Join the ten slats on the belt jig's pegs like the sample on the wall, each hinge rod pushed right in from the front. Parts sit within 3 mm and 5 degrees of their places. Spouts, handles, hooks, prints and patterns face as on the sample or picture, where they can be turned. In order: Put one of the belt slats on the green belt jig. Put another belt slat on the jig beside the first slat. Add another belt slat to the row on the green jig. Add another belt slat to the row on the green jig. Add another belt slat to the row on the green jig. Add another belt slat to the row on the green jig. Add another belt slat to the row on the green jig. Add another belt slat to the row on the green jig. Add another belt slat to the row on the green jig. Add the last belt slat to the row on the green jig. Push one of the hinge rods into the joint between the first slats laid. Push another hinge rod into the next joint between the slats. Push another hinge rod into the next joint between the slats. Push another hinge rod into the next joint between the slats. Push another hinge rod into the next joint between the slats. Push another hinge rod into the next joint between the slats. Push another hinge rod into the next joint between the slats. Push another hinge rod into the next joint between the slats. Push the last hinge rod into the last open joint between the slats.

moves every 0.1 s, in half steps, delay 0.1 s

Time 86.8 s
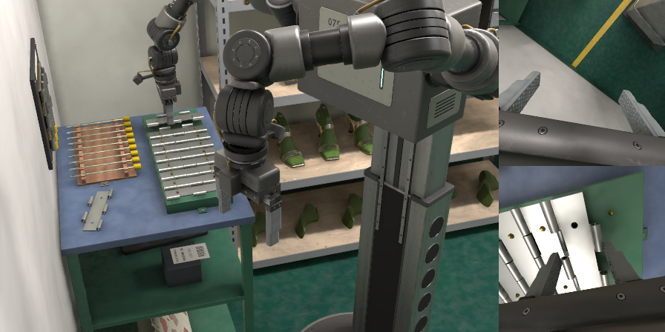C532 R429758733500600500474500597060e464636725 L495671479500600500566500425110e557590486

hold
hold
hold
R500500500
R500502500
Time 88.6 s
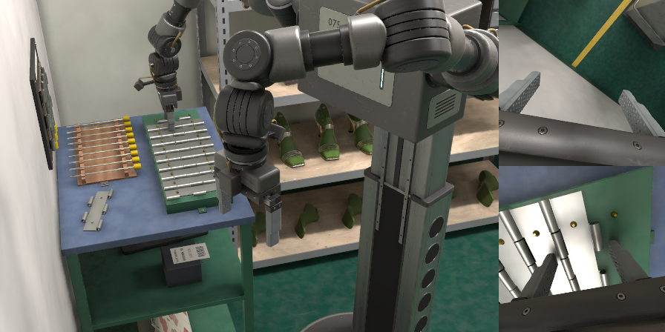C532 R429763733500600500474500597072e461639723 L495671479500600500566500425110e557590486

R498492500
R499484496
R495472485500496500500
R490466467500488500500
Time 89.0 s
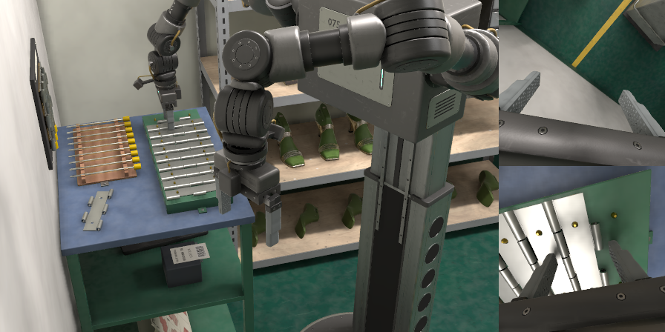C532 R429761732500600500474500597072e462638723 L495671479500600500566500425110e557590486

R475474432500476500500
R461486398500466500500
R450496374500458500500
R448500363500452500500
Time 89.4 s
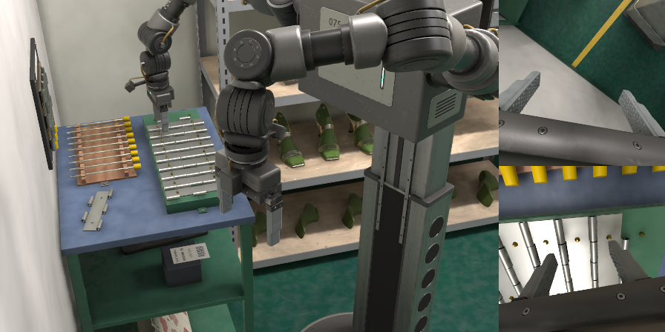C532 R422756714499600500454500589072e460637722 L495671479500600500566500425110e557590486

R445500356500450500500
R447500359500452500500
R447500359500452500500e439534429
R446500361500452498500e434530413
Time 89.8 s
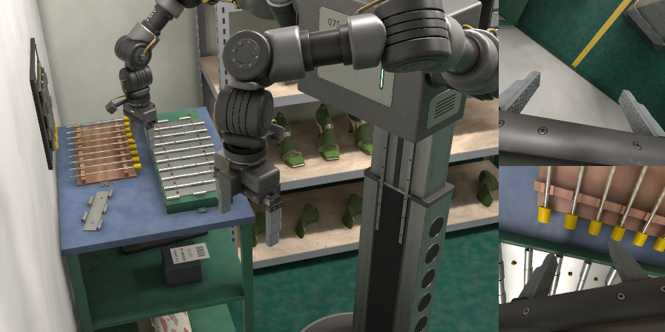C532 R412757686500600500427500568072e450644710 L495671479500600500566500425110e557590486

R445498358500452500500
R447500359500452500500
R447500359500452500500
R446498361500452500500
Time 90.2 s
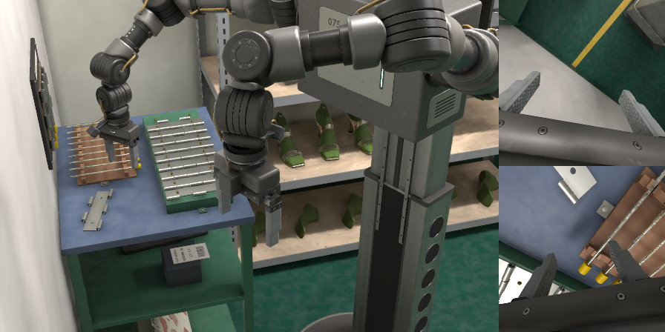C532 R402757661500600500410500544072e440648696 L495671479500600500566500425110e557590486

R448498361500452500500
R449502367500454500500
R459510388500462500500
R468518416500472502500
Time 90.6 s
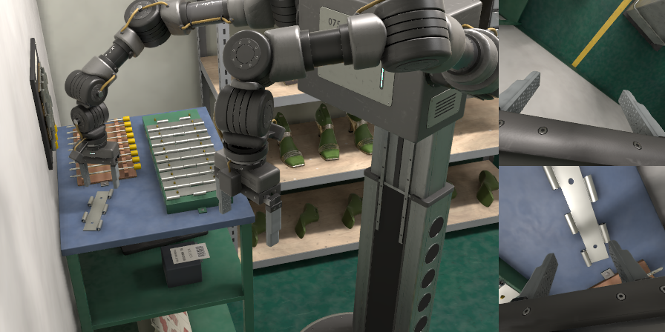C532 R391757632501600500401501510072e430654665 L495671479500600500566500425110e557590486

R483522452500484502500
R492520480500492502500
R498514498
R500506502500500500500
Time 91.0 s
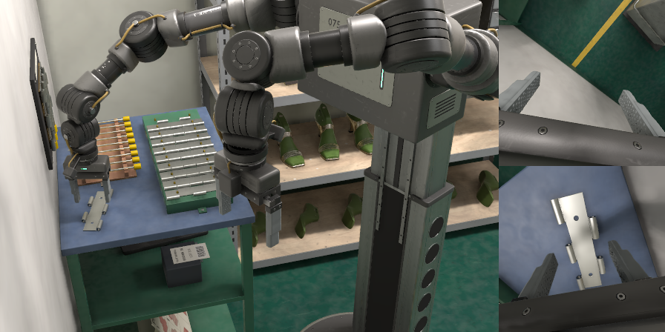C532 R389761625500600500400500502072e430657656 L495671479500600500566500425110e557590486

hold
hold
hold
hold
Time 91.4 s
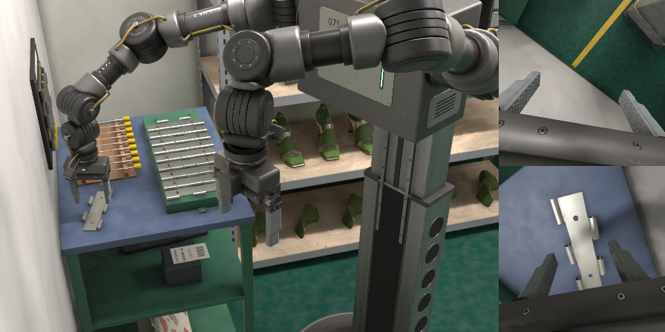C532 R389761625500600500400500502072e430657655 L495671479500600500566500425110e557590486

hold
R500504500
R500510500
R500524498
R500536500
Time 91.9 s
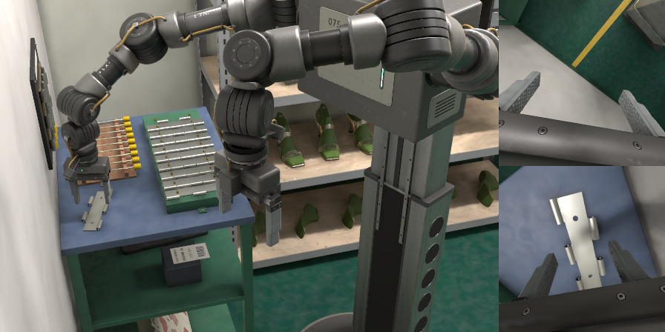C532 R389762625500600500400500502072e430658655 L495671479500600500566500425110e557590486

R502542500
R500536500
R500524500
R500512500
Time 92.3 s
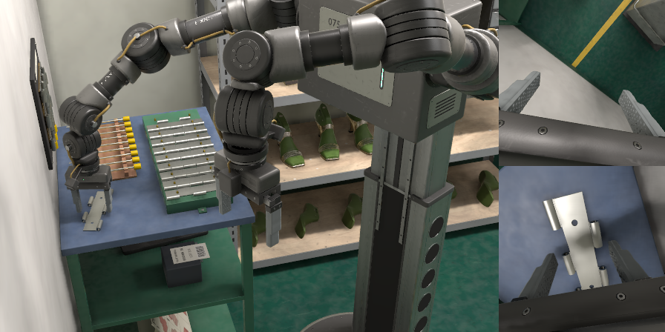C532 R389770625500600500400500502072e432664650 L495671479500600500566500425110e557590486

hold
hold
hold
R500500500500500500483
hold
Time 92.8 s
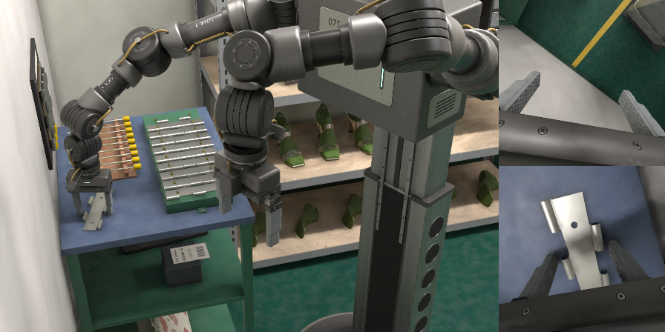C532 R389771625500600500400500502072e432665650 L495671479500600500566500425110e557590486

hold
hold
hold
hold
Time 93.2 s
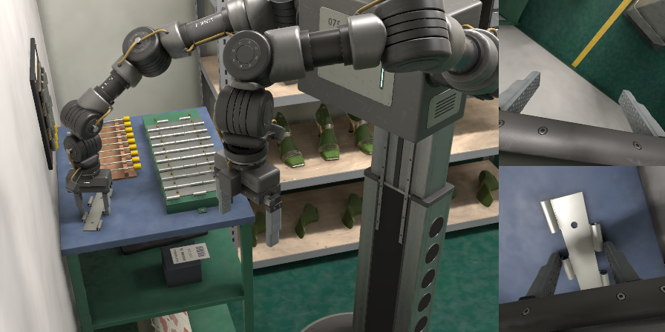C532 R389771625500600500400500502060e432665650 L495671479500600500566500425110e557590486

R500500500500500500494
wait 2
R500490500
R500478500
R502452502
R506434511500504500500
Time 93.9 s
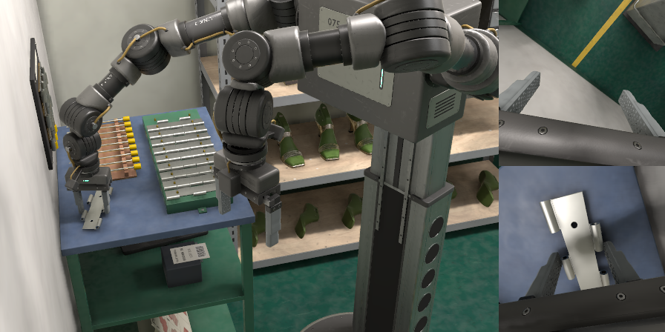C532 R389769625500600500400500502060e432663651 L495671479500600500566500425110e557590486

R513430539500512500500
R523446570500522500500
R534468605500532500500
R542486627500538500500
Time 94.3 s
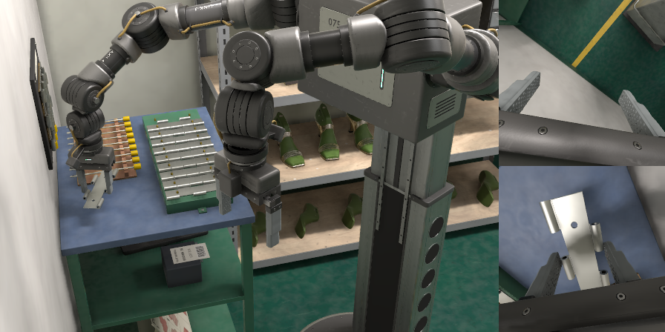C532 R392757634500600500401500513060e430654665 L495671479500600500566500425110e557590486

R545498642500542498500
R547500642500544498500
R549498644500546500500
R549496644500546500500
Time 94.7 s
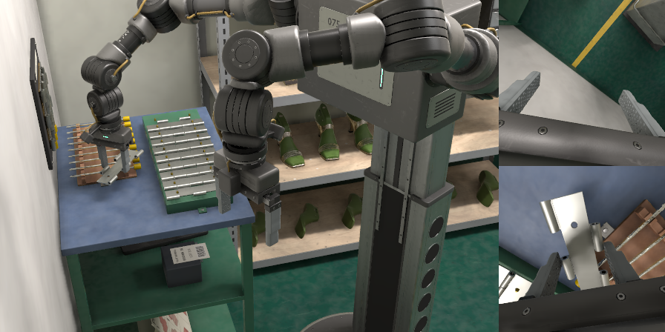C532 R400757662500600500409500541060e437651690 L495671479500600500566500425110e557590486

R547496642500544500500
R547498642500542500500
R548498646500544498500
R547498640500544498500
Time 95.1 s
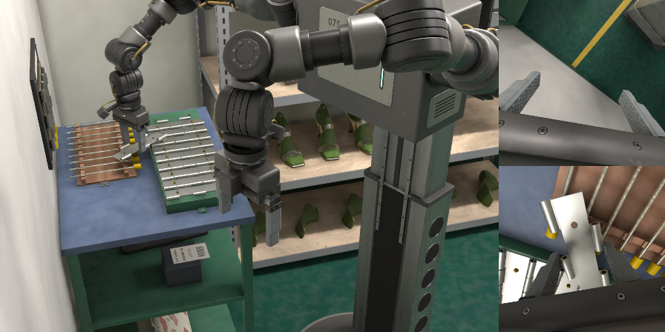C532 R410757695500600499428500570060e451644713 L495671479500600500566500425110e557590486

R547498642502544500500
R545498640502544500500
R545496642502544500500
R546496638500542500500e530486524
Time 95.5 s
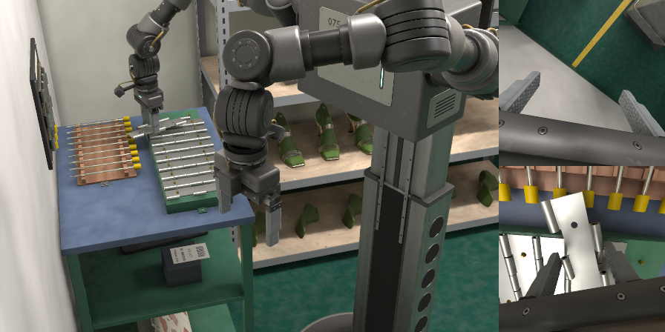C532 R418757719500600500450500587060e458639720 L495671479500600500566500425110e557590486

R541498622500536500500e523494519
R532500596500530500500
R520504561502520498500
R511508529
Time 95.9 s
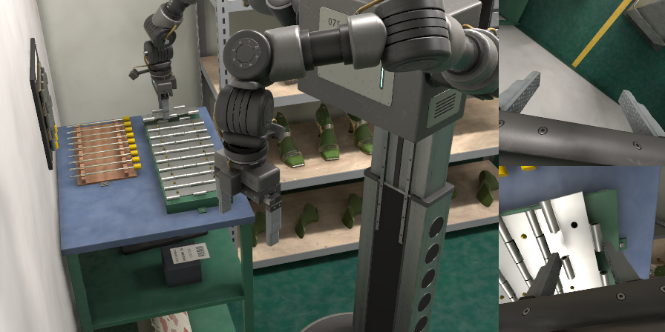C532 R425757742500600499472501596060e462637724 L495671479500600500566500425110e557590486

R503508507502502500500
R502504502
hold
hold
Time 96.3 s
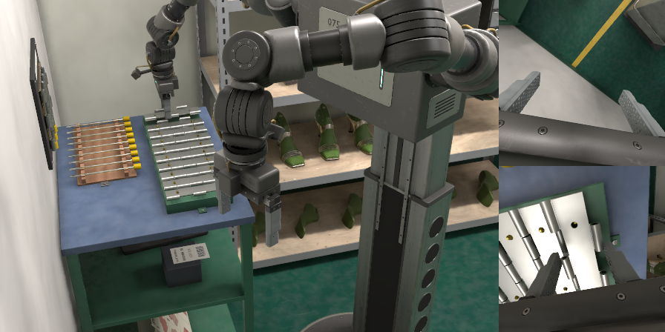C532 R426759744500600500474500597060e461638723 L495671479500600500566500425110e557590486

hold
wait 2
R502500498
R502502498500502500500
R502506500
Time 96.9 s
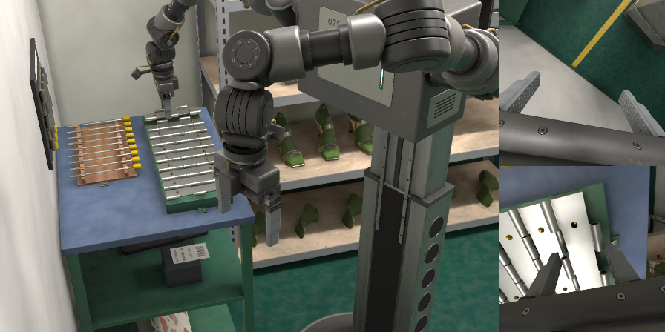C532 R426759744500600500474500597060e461638723 L495671479500600500566500425110e557590486

R502510500
R500514500
R500514500
R502510500
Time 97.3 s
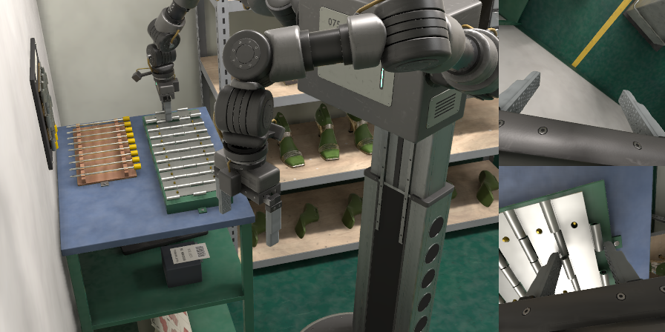C532 R426761744500600500475500597060e460640722 L495671479500600500566500425110e557590486

R502508498
hold
hold
hold
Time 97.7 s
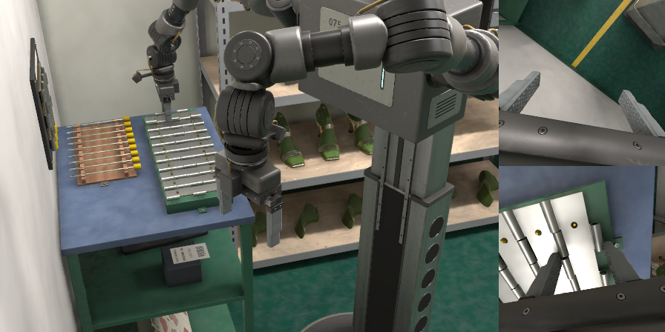C532 R426762744499600500475500597060e459641721 L496671479500600500566500425110e557590485

hold
hold
R502500500500500500512
hold
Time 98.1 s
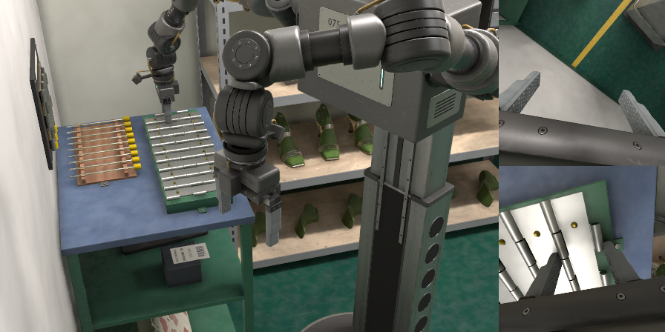C532 R426763744500600500475500597060e459642721 L495671479500600500566500425110e557590486

hold
hold
R500494500
R500486498
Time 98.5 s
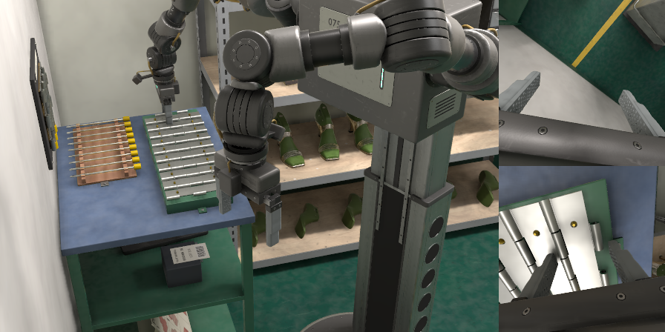C532 R426763744500600500475500597072e459641721 L495671479500600500566500425110e557590486

R500470500
R500450500
R502444500
R500456498
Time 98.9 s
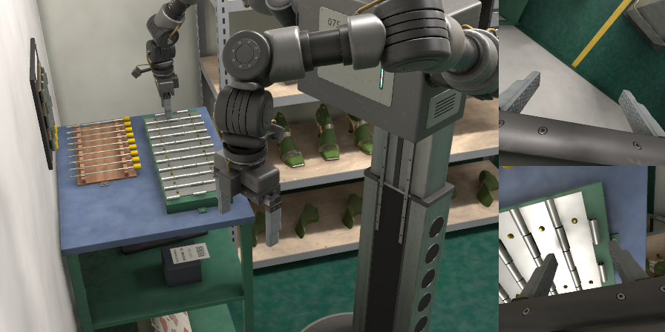C532 R426756744500600500475500597072e462637723 L495671479500600500566500425110e557590486

R499476494
R496490487
R491498464500500500460
R484500429500500500460
